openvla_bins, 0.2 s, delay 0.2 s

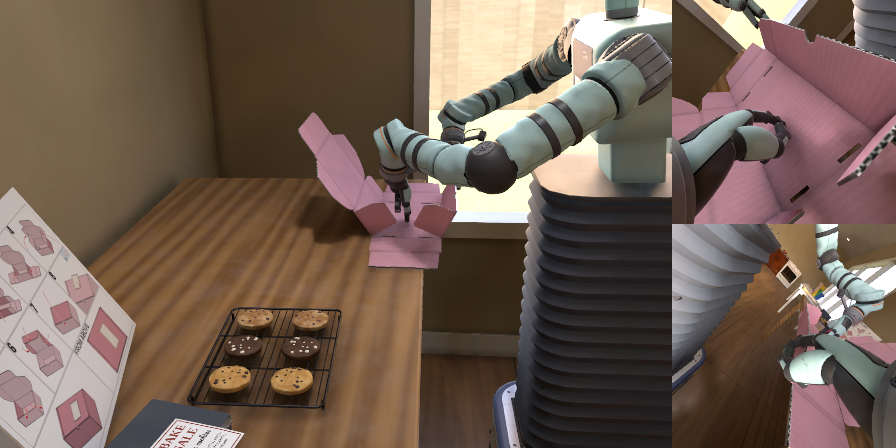R 310 -102 1767, -1 99 17, -22 16 -96, 0, tips 28 66 79, 24 92 102, 4 33 53. L 146 -6 1517, 0 99 10, -13 10 -99, 0, tips 28 -65 80, 24 -91 102, 4 -33 54. Base. Camera 1378, -3 -93 -37

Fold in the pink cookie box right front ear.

113 128 130 128 128 128 1 128 128 128 128 128 128 128 128 128 128 128 128 128 128 128 0 128 128 128 128 128 128 128 128 128 128 128 128
